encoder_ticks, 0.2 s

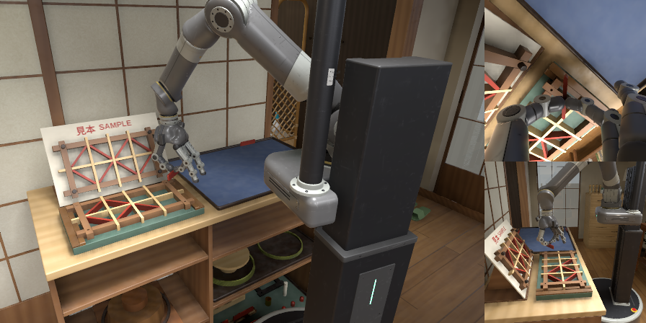R joints -70 43 -36 102 18 56 133, 459 367 898, -2 -3 -100, -64 -76 3, 0, tips 0 -13 159, 30 97 175, 0 9 161, -30 97 175. Torso joints 777. Base. Camera -650 575 1432, 84 -36 -41, -38 -93 3
1248,2540,1635,3209,2253,2684,3562,0,0,-13,159,30,97,175,0,9,161,-30,97,175,777,0,0,2048

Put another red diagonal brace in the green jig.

1203,2564,1647,3157,2238,2711,3591,0,0,1,149,30,95,176,0,-13,145,-30,96,176,777,0,0,2048
